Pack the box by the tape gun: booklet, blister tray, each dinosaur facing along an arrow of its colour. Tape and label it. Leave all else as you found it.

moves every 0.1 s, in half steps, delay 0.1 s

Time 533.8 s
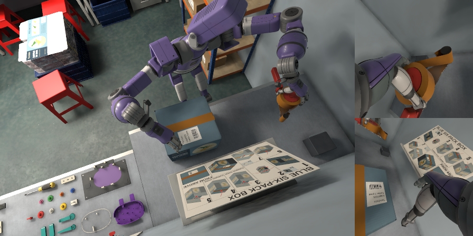C569 R473719303508598484588485455096t515488623i521604625m504607625r487606622e410724360 L624739359500600500414500550096t515513621i521396624m503397627r487398621e624698445

hold
hold
hold
L509506504500498500500t498487502i499512503m500517501
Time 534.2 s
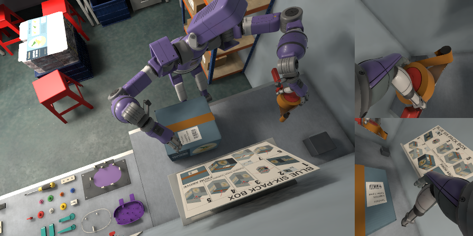C569 R473719303508598484588485455096t515488623i521604625m504607625r487606622e410724360 L624739359500600500414500550096t515514622i522395623m504396627r487397621e624698445

L526518508500494500500
L546534514500490500500
L562546519498488499500i499513503r500502501
L572558522498486499500
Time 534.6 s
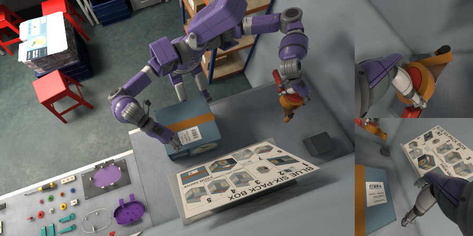C569 R473719303508598484588485455096t515488623i521604625m504607625r487606622e410724360 L631745361500600500411500546096t516513622i521394623m504395627r487397621e625701446

L582568526498484499500e512534525
L583572524498484499500r501505501e510532521
L581574523500484500500e507526512
L581578523502484501500
